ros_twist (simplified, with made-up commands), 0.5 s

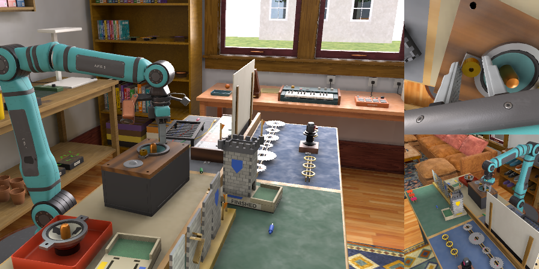R 502 -70 164, 0 0 -100, 26 -97 0, 31. Base. Camera 697 -1325 604, -4 95 -32, 100 5 0

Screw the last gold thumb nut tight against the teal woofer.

twist: {linear: {x: 0.000, y: 0.000, z: 0.001}, angular: {x: 0.00, y: 0.00, z: 1.61}}
gripper: {position: 0.031}
cmd_vel: {linear: {x: 0.000, y: 0.000}, angular: {z: 0.000}}
